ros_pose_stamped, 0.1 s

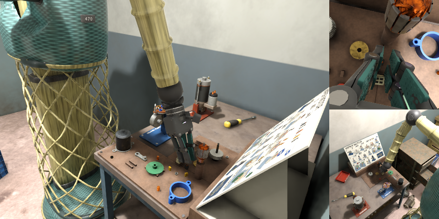R 714 18 51, 45 -6 -89, -11 -99 1, 14. Base. Camera 1003 -466 490, -57 69 -43, 75 66 6
pose: {position: {x: 0.7142, y: 0.0176, z: 0.0514}, orientation: {x: 0.971, y: -0.055, z: 0.234, w: 0.016}}
gripper: {position: 0.0140}
base: {forward: 0.0000, left: 0.0000, turn_left: 0.000}

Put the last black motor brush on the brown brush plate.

pose: {position: {x: 0.7180, y: 0.0171, z: 0.0461}, orientation: {x: 0.982, y: -0.046, z: 0.182, w: 0.013}}
base: {forward: -0.0001, left: 0.0000, turn_left: 0.000}
